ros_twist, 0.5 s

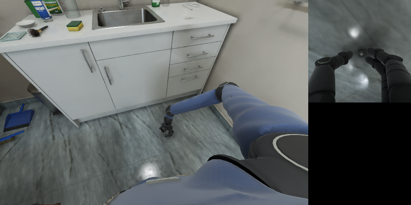R 612 -308 53, 0 -1 -100, -70 -71 0, 36, tips 0 -30 176, 15 29 178, -15 28 178. Base. Head -18 50. Camera 129 -28 1188, 61 -19 -77, -30 -95 0

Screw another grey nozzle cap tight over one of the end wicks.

twist: {linear: {x: -0.012, y: 0.004, z: -0.022}, angular: {x: -0.01, y: 0.02, z: -0.02}}
gripper: {position: 0.036}
thumb: {thumb_x: 0.000, thumb_y: 0.000, thumb_z: 0.000}
index: {index_x: 0.000, index_y: 0.000, index_z: 0.000}
middle: {middle_x: 0.000, middle_y: 0.000, middle_z: 0.000}
cmd_vel: {linear: {x: 0.000, y: 0.000}, angular: {z: 0.000}}
head: {pan: 0.00, tilt: 0.00}
